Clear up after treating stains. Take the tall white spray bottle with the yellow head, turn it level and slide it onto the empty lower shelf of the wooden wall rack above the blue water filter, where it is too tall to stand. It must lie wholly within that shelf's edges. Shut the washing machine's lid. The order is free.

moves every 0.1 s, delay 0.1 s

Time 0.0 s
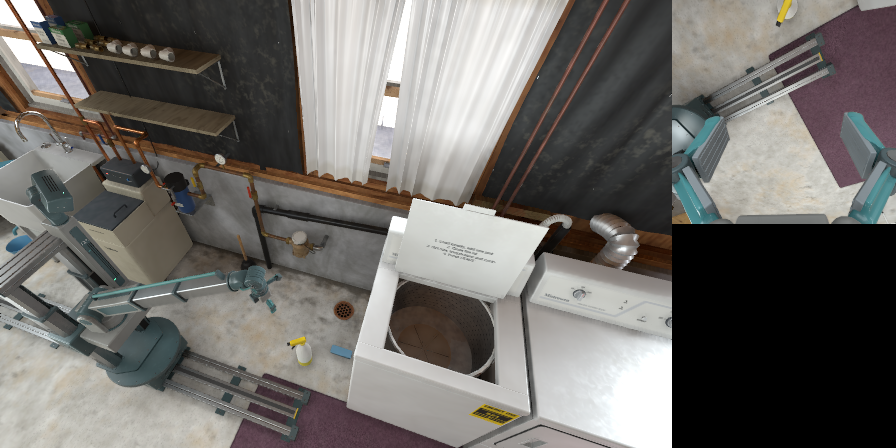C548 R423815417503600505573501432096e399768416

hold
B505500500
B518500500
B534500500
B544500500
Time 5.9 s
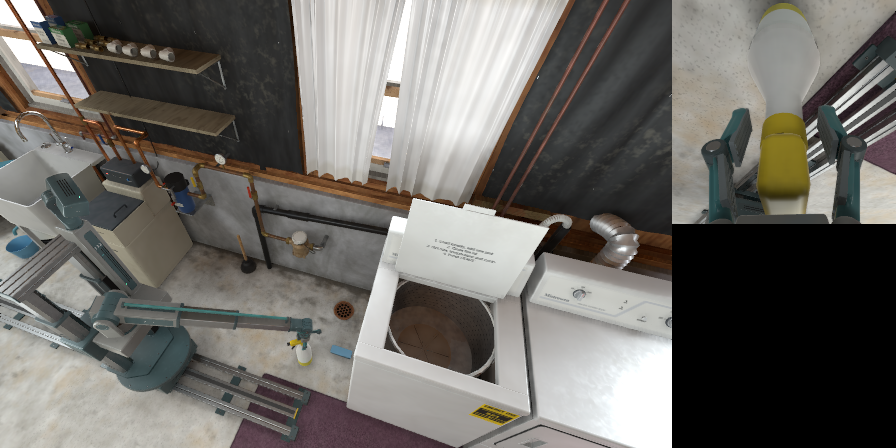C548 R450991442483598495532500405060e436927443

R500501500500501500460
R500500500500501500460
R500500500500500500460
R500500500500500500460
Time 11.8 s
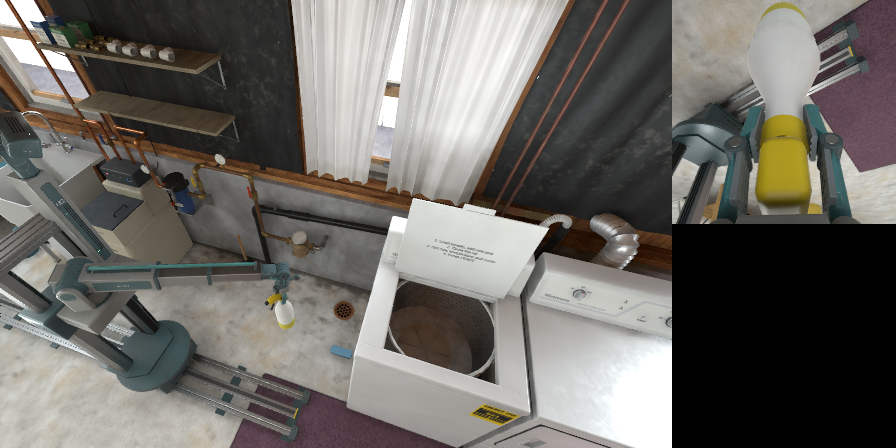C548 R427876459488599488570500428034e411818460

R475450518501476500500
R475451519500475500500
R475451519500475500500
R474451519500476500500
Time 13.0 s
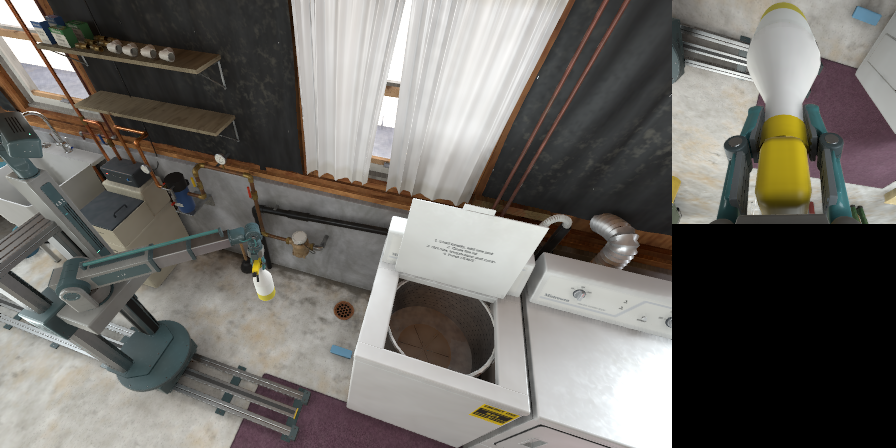C548 R401829479500599483600501506034e379776479

R474453522500475500500
R473453523500475500500
R473453523501476499500
R473454523501476499500
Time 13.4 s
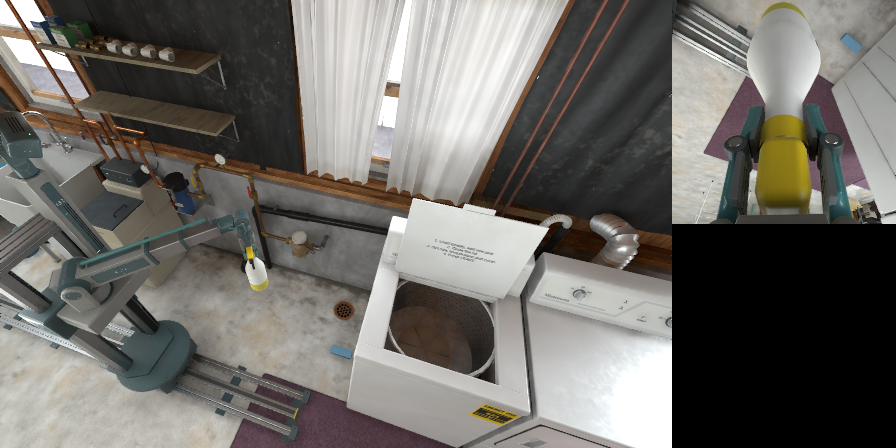C548 R393814486505599484594501534034e368763485

R473454523500476500500
R473454523500476500500
R473455524500476500500
R473455525501476499500
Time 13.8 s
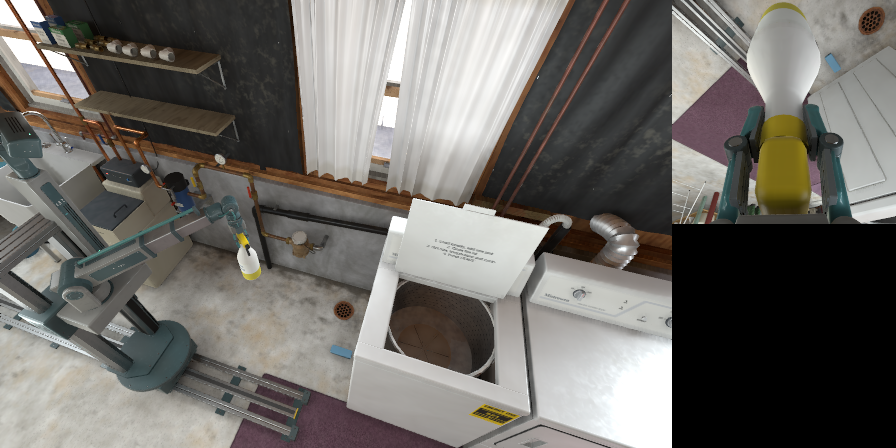C548 R384799494509599486581501559034e358751490

R473455525501476499500
R473456525503476498500
R474458524505477496500
R474460524508477495500
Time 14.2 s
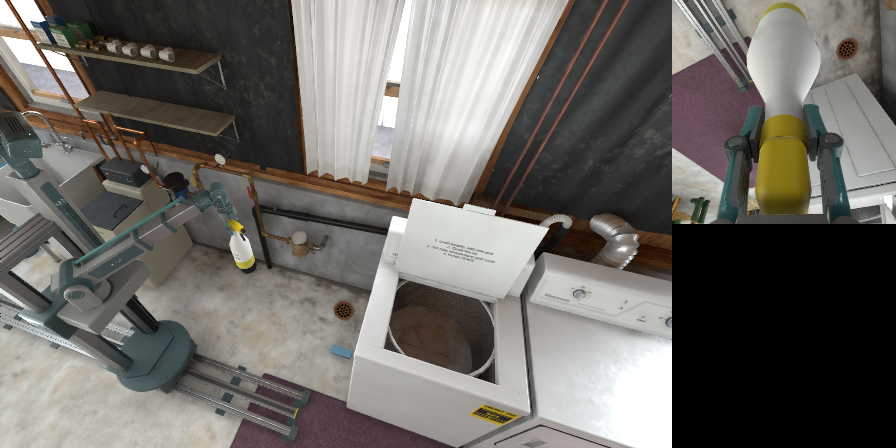C548 R375785503514599492561498579034e348738495

R476461524509479494500
R476463524511479495500
R477464524513480495500
R477465523514481495500
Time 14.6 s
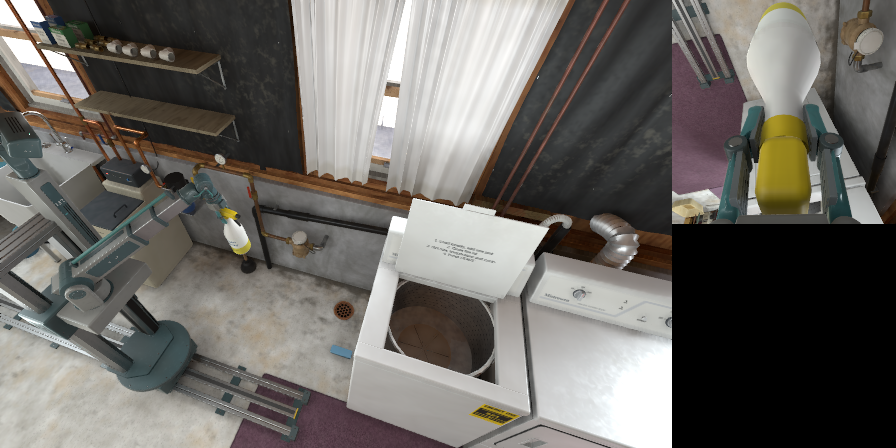C548 R367773511520598507539486591034e337728495

R478465523515481495500
R478465524515481496500
R477466524515481497500
R477466524515481498500
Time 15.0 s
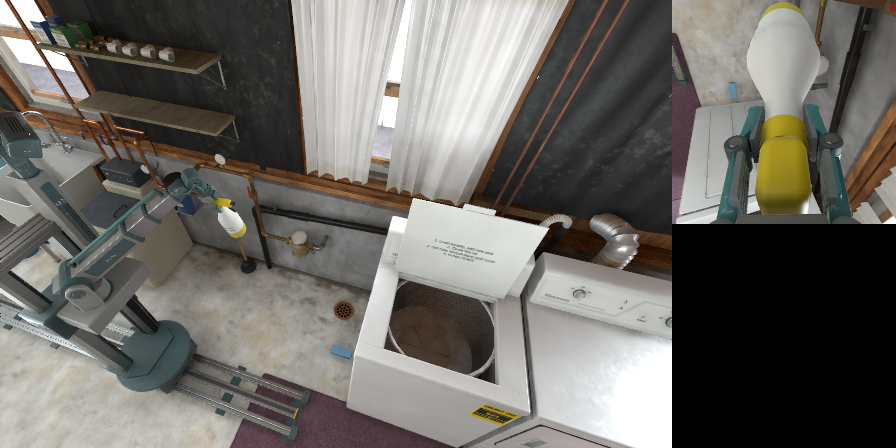C548 R359762519521594528517469593034e329721492

R476466524515481499500
R476466525516481500500
R476467525516481501500
R476467525516481502500
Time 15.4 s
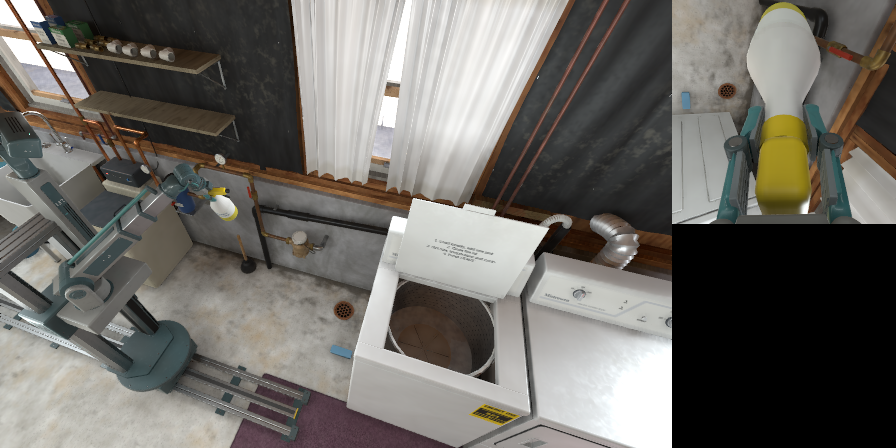C548 R352751528513588546496454589034e326715490

R476468525516481502500
R475467525516481503500
R475468525517481504500
R475468526516481506500
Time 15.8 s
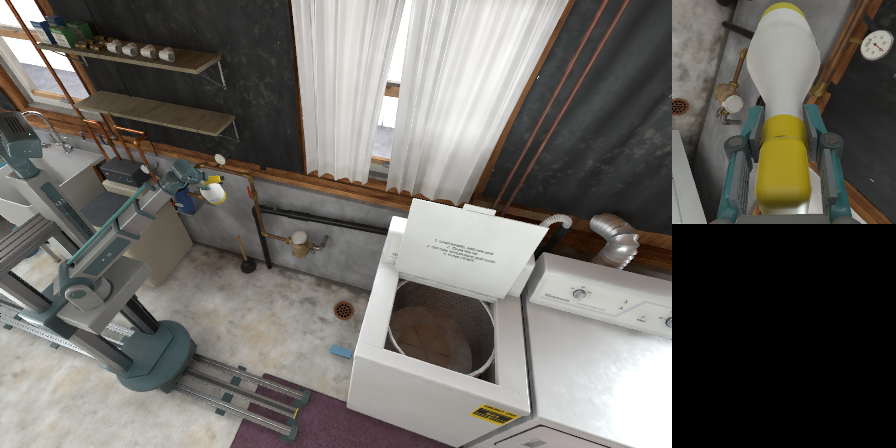C548 R344741536498579561479440577034e327710490

R475469526516481506500
R475469527516481507500
R475469527516481508500
R475470527515481509500
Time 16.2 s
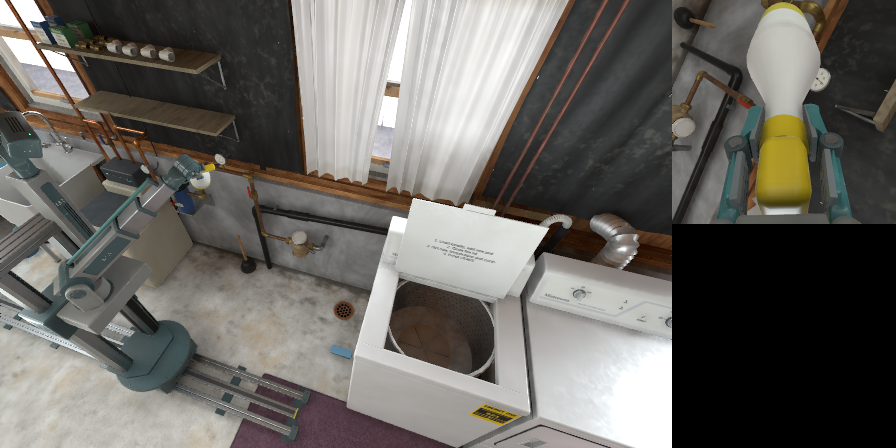C548 R335732545478568570467427560034e330707493

R475470527514482510500
R474471527514482511500
R474471527514482512500
R474472528513481513500
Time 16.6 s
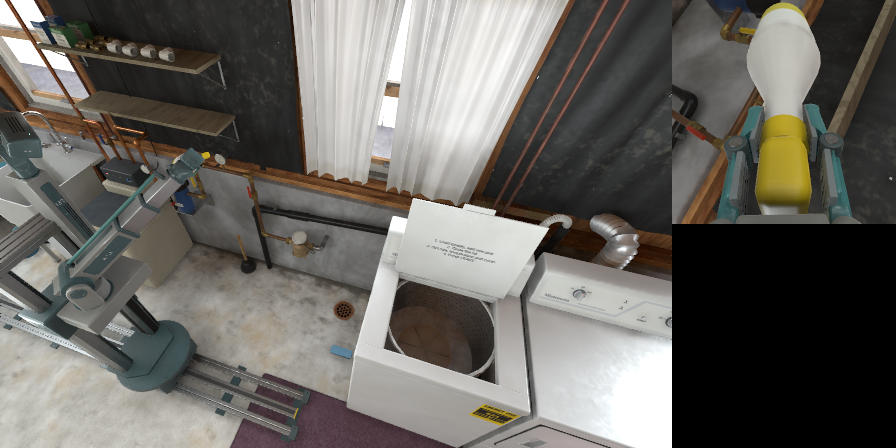C548 R327723555456554571464416542034e334705501

R475472528512481514500
R474472530512481515500
R473472531511482515500
R472471533511483517500
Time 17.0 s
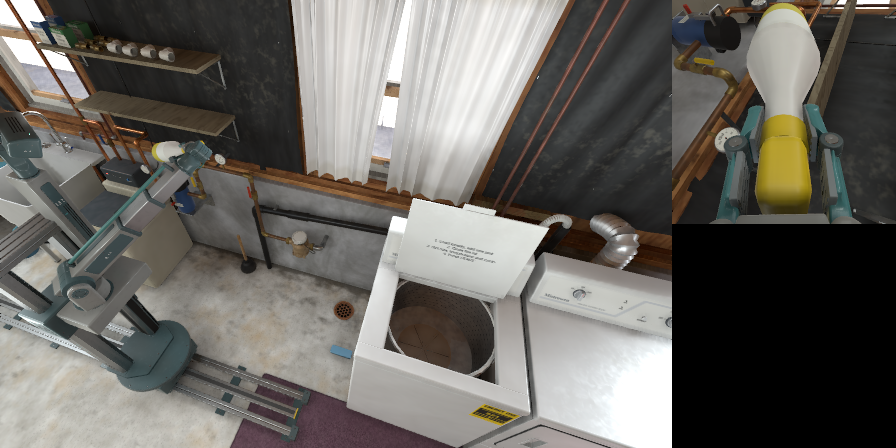C548 R319714565434539564469408524034e339704513

R470471535510484518500
R468470540510486520500
R466469543509487520500
R465469547508489519500
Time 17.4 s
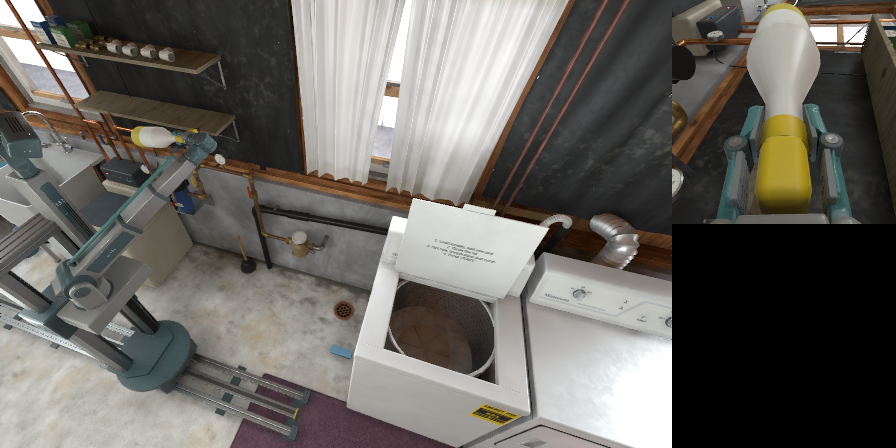C548 R308705578417520552482402510034e340705530

R466472547506491516500
R470476542505495512500
R476481533
R485488520502499506500
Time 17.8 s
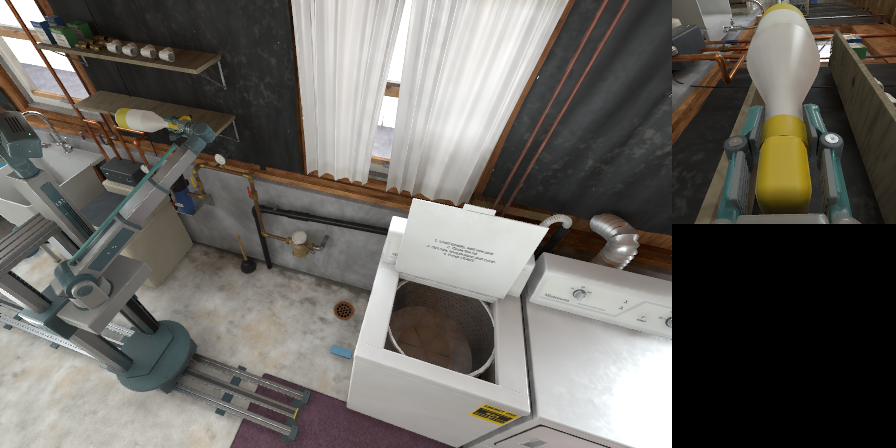C548 R298697593411506545495400503034e335704549

hold
R498496502
hold
R499497499502500506500
